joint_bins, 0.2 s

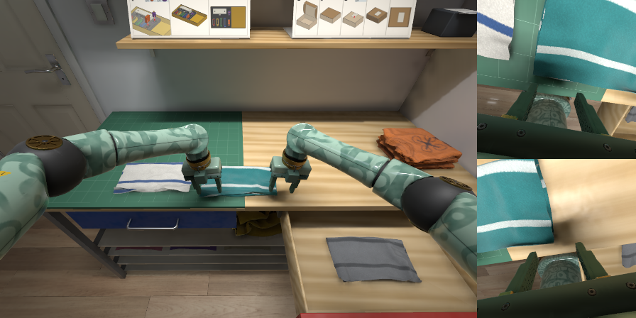R joints 73 21 -75 62 102 -96 67, 580 -143 839, -1 12 -99, 0 -99 -12, 60. L joints 88 14 -108 58 121 -76 64, 576 98 836, -2 -12 -99, 1 -99 12, 60. Torso joints 328. Base. Head 0 43. Camera 153 0 1370, 73 0 -68, 0 -100 0

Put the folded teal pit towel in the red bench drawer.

132 105 130 89 125 132 112 139 122 122 134 99 133 121 108 139 128 128 128 128 128 128
